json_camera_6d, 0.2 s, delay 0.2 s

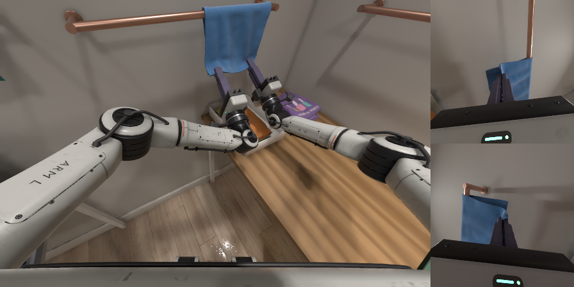R 138 -324 585, -39 -91 17, -18 25 95, 4. L 10 -243 497, -31 -92 24, 16 -30 -94, 3. Base. Head 0 50. Camera 1279, 0 -64 -77
{"right": {"position": [0.138, -0.324, 0.585], "rotation": [0.904, -0.337, 0.264, -0.183, 0.253, 0.950], "gripper": 0.004}, "left": {"position": [0.010, -0.243, 0.497], "rotation": [-0.938, 0.253, -0.236, 0.156, -0.297, -0.942], "gripper": 0.003}, "base": [0.000, 0.000, 0.000], "head": [0.001, 0.872]}

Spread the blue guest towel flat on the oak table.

{"right": {"position": [0.146, -0.322, 0.568], "rotation": [0.910, -0.327, 0.255, -0.156, 0.300, 0.941], "gripper": 0.000}, "left": {"position": [0.009, -0.245, 0.495], "rotation": [-0.939, 0.256, -0.231, 0.143, -0.321, -0.936], "gripper": 0.001}, "base": [0.000, 0.000, 0.000], "head": [0.001, 0.871]}
